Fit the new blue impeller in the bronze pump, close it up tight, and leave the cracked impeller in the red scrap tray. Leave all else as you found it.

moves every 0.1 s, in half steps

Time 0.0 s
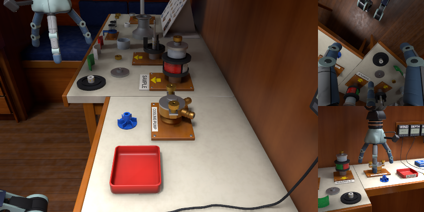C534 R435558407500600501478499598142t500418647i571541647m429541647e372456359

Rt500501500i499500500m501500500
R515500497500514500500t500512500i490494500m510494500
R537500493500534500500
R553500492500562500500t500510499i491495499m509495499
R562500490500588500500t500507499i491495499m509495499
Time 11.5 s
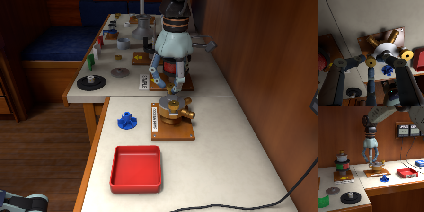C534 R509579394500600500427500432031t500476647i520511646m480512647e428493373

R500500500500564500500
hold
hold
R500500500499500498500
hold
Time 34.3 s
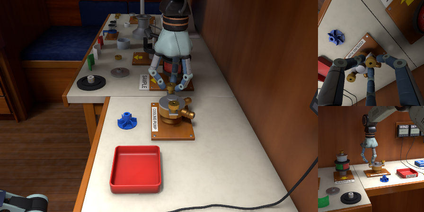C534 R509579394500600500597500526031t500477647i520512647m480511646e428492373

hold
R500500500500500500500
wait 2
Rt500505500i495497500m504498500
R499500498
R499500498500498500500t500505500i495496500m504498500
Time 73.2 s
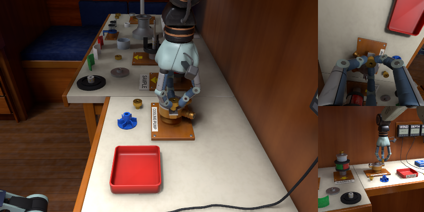C534 R510578372500600500402500520020t500482646i515508646m484510646e427489363

R500500500500478500500
Rt500511495i488493494m513492493
Rt500509496i490495495m510493495
R498496501
R498482501
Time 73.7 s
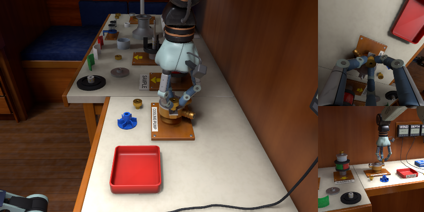C534 R510578372500600500401500510020t500482646i515509646m484509646e427489363

R494466499500502500500
R472468488500510500500
R447482477500520500500
R428506470500536500500t500511495i489492494m513492493
R421532468500552500500t500512495i487491493m515491492
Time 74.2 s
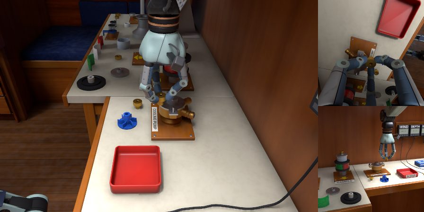C534 R500573368500600500404500527020t500482646i515509646m483509646e418479361

R433560471500554500500t500513494
R448576478498550501500i486491492m516490491
R468578486500536503500
R485570493501520502500
R496552498500508500500
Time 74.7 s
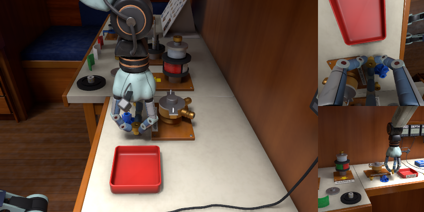C534 R487592362500600500421500561020t500482646i515509646m483509646e416478360

R499530498
R500512500
R500502500
hold
hold
Rt500510496i490493495m513493494
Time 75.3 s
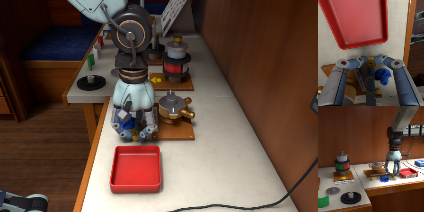C534 R487596362500600500421500562020t500482646i515509646m483509646e418479360

Rt500503498i496498498m504497498
Rt500499500i501501500m499500500
R500496500t500497500i503502500m497501500
R501476502t500495500i504502500m496502500
R502452503t500492500i507504500m494504500
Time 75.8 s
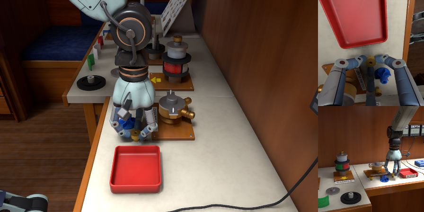C534 R487593362500600500421500562026t500479646i518510646m481510647e417478360

R514432512500506500500t500494500m496503500
R528424526500514500500t500497500
R547434542500524500500
R559452552500530500500
R566474559500530500500
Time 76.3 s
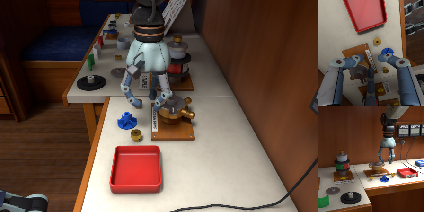C534 R497576371500600500432500574038t500473646i523514646m477513647e417479363

R567492560500530500500
R556512551500522500500
R541524537500514500500
R521532519
R506534505
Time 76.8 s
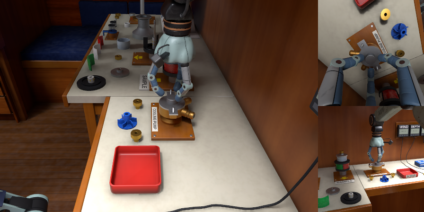C534 R509578383499600500446500584038t500473646i523514646m477513647e427491368

R500522500
hold
hold
hold
Rt500505500i496498500m505497500
hold
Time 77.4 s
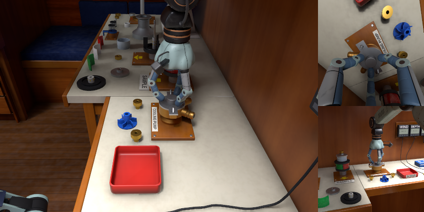C534 R510582383500600500446500584036t500474647i523513646m477513647e428492368

Rt500505500m505497500
Rt500505500i496498500m505497500
Rt500502500i497498500m505497500
Rt500499500i497498501m501500500
Rt500503499i498498499m504498498
Rt500509497i492495496m510494495
Rt500514494i487492492m516491491
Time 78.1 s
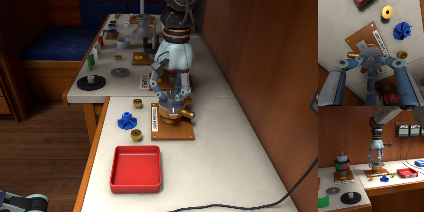C534 R510582383500600500446500584024t500480647i517510646m483510647e428492368

Rt500510496i489494495m513492494
R500492500i490494495
R500476500m512492494
R503462493500504500500t500510495i489493494m513492493
R509452481500512500500t500510496i490493495m512492494
R518460463500534500500t500511496i488492494m514491493
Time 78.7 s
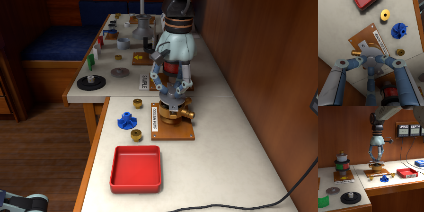C534 R510575382500600500450500587017t500485644i515509645m485509646e427490367

R526482443500564500500t500507497i489494494m514492492
R529500433500584500500t500504499i494497498m508496497
R532502431499598498500t500504499i495498498m506497497
R527502442499588498500t500497504i504503505m496503505
R514502468500550500500t500498504i504503505m497502505
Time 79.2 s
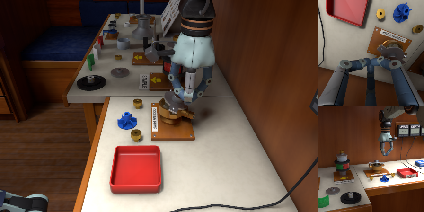C534 R518573366500600500516500599000t500491643i507504642m494502642e432495360

R504502492t500499503i502502504m498502504
Rt500503501i499499502m502499501
Rt500505500i497498500m505498500
R500500500t500495500i504502500m494504500
R500494503501498502500t500481500i515509500m483510500
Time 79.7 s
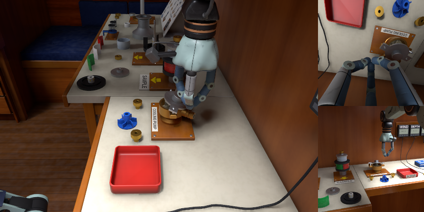C534 R519573364500600500529500596003t500490647i510505646m493504647e432496360

R499490508501494502500
R498492514502486503500
R498494521503480508500
R495498528504474509500
R494500533507470510500
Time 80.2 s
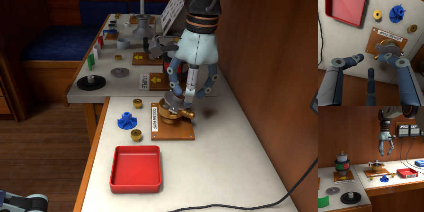C534 R518571368495600502514498599039t500472647i524514647m477514647e434499361

R494500536507468510500
R495500538507468510500
R495500535510468510500
R495500531510468510500
R496502525509472509500
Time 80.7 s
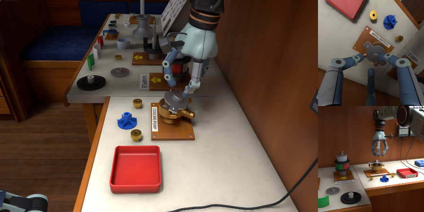C534 R516571377485599506487492599040t500472647i524514647m476514647e439509364

R497504520507480507500
R498506511505486504500
R499510506504492502500
hold
hold
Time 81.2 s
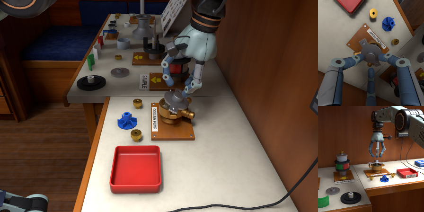C534 R515573381480598509472486595040t500472647i524514647m476514647e441515365

R500500500500500500500
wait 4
R500502500
hold
hold
hold
R500518503500500503500
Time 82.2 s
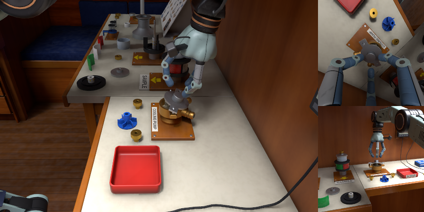C534 R515573381479597509472486595040t500472647i524514647m476514647e441515365

R498534504501500504500
R495536503502500506500
R494526502500500507500
R496514501
hold
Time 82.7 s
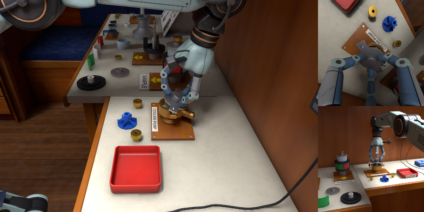C534 R514580382475596509473484595040t500472647i524514647m476514647e443520366

hold
hold
Rt500506500i495497500m505497500
R500502500
Rt500506500i495497500m505497500
R500500500t500506500i495497500m505497500
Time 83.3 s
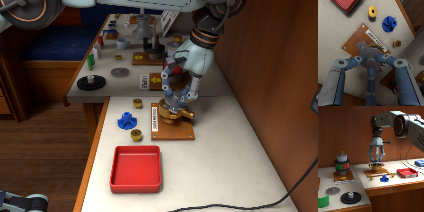C534 R514581382475596509473484595030t500477647i521512647m480512647e443520366

Rt500506500i495497500m505497500
Rt500501499i495497499m501499499
Rt500505497i494497497m507496496
Rt500511495i487493493m515491492
R500500500500500497500t500513494i485492492m517490491
R498498501499500491500
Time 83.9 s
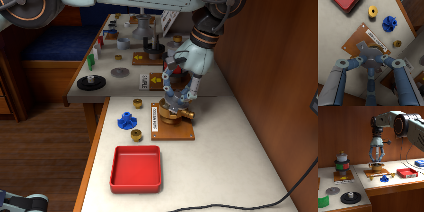C534 R514581382475597509473484595024t500480647i517510646m482510647e443518366

R496496501494500485500i486492493
R494494502491500480500t500513494i485492492m517490491
R494494502491498477500t500514494i483490491m519489490
R494494502492498479500t500516493i481489489m521487488
R494492502494500482500t500516492
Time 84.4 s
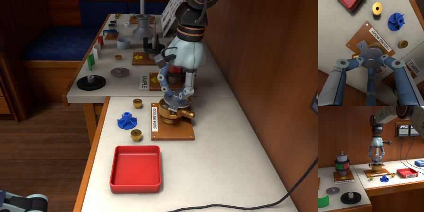C534 R513580382493600502470496595023t500481646i517510646m483511647e433499367

R496490501495500486500
R498488501497500492500i480489488
R500484500
R500482500
R500480500
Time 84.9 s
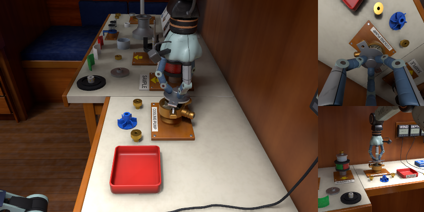C534 R513576382500600500470500595023t500481646i516510646m482510647e429493368

R500482500
hold
hold
hold
R504494482
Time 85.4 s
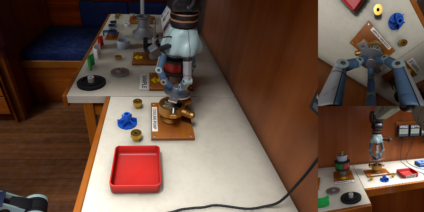C534 R513574382499600500470500595023t500481646i516510646m482510647e429493368

R511492460499498498500
R519494437500494497500
R524498419502490499500
R525502411503484498500
R525508411504478495500
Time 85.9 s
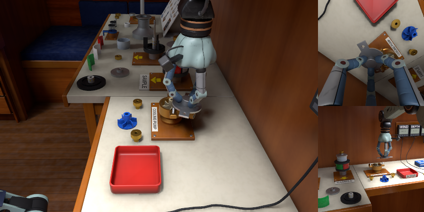C534 R518573364501600501463499593023t500481646i516510646m482510647e431495359

R524522417503476493500
R522542423501476494500
R519564437501478494500
R515574455502484496500
R509572474500492497500
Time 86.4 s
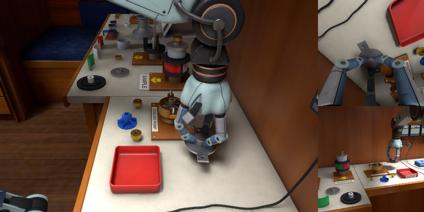C534 R524587346505600505444499583023t500481646i516510646m482510647e436503350

R504562488499496498500
R500542497
R498526501
R498512501
hold
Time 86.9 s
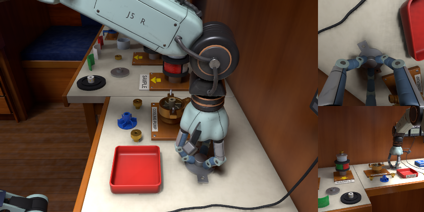C534 R524598344506600504443500582023t500481646i516510646m482510647e438507349

hold
Rt500508497i490494495m512493495
Rt500501500i499500500m501500500
Rt500498500i502501500m498501500
R500496500t500496500i503502500m497502500
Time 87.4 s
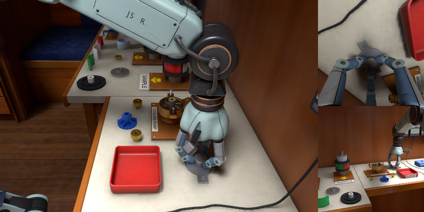C534 R524598344506600504443500582026t500480647i518511647m481511647e438506349

R500474500t500496499i503502499m497502499
R498448504500502500500
R492426520501510502500t500498500i502501500
R485418540500520503500
R477430561498528504500
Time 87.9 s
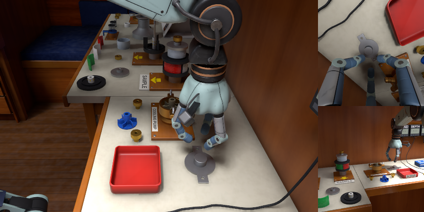C534 R523585347505600504448499585033t500476646i520513646m478513646e434499352

R472448578499532506500i501500500
R468470589499536506500
R465490593499536506500
R464498594498536504500
R469502588498534504500
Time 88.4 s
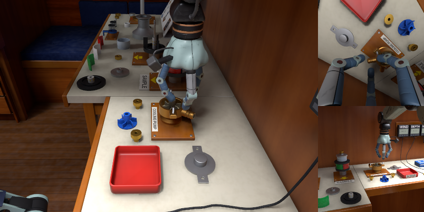C534 R515575370502600501477499597034t500475646i521513646m478513646e428490363

R477510568498528504500
R485518540498520504500
R492514520
hold
hold
R500500500
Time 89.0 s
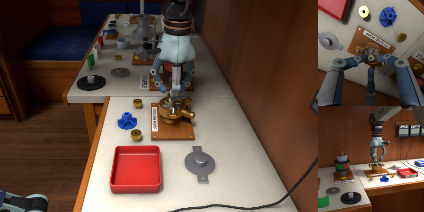C534 R510578383500600499496501600034t500475646i521513646m478513646e427490368

R500502500t500504500i497498500m504498500
R500516500
R500530500t500501500i499499500m501499500
R500530500t500504499i495496498m505497498
R500524500t500501500i499499500m502499500
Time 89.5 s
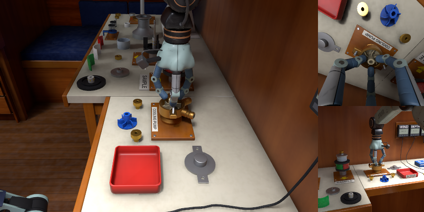C534 R510583383500600500496500600025t500480646i518510645m482510646e428492368

R500512500t500505498i495497498m505497498
Rt500499501i502501501m498501501
R500500500502500499500i501501501m498501501
hold
hold
